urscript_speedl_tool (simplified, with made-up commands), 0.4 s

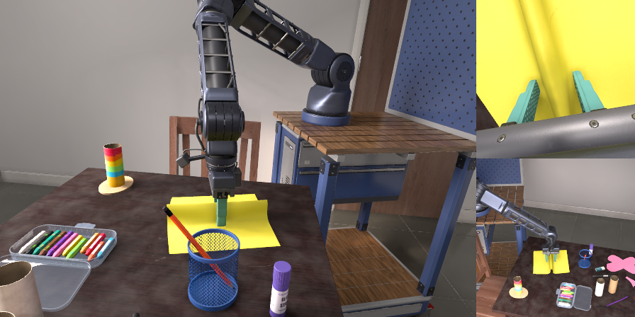R -27 377 631, 0 100 0, -18 0 98, 48. Camera 390, 2 35 94, 100 -4 0

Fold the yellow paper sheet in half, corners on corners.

speedl(in_tool([-0.002, 0.000, 0.000, 0.00, 0.00, 0.01]), a=5)
rq_move(190)
